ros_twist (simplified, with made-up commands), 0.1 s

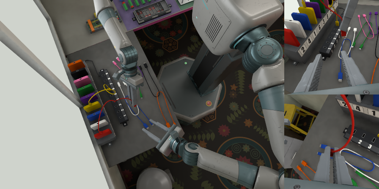R 529 109 154, 20 56 -80, 34 -81 -48, 8. L 513 255 181, 36 -73 -58, -90 -44 0, 44. Base. Camera 609 388 1226, -12 -27 -96, -91 42 0

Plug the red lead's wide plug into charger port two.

right_twist: {linear: {x: 0.049, y: -0.016, z: -0.037}, angular: {x: -0.49, y: -0.13, z: -0.40}}
right_gripper: {position: 0.000}
left_twist: {linear: {x: 0.045, y: 0.123, z: 0.011}, angular: {x: 0.00, y: -0.02, z: -0.05}}
left_gripper: {position: 0.045}
cmd_vel: {linear: {x: 0.000, y: 0.000}, angular: {z: 0.00}}
